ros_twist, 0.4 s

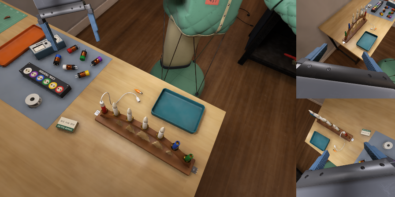R 502 -639 315, 48 15 -86, 8 -99 -12, 110. L 804 -61 335, 8 -78 -63, -95 13 -28, 110. Camera 916 -524 680, -48 14 -87, 17 98 7

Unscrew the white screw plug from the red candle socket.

right_twist: {linear: {x: 0.125, y: 0.038, z: -0.047}, angular: {x: -0.21, y: 0.30, z: -0.29}}
right_gripper: {position: 0.110}
left_twist: {linear: {x: 0.001, y: 0.000, z: 0.000}, angular: {x: 0.00, y: 0.00, z: 0.00}}
left_gripper: {position: 0.110}
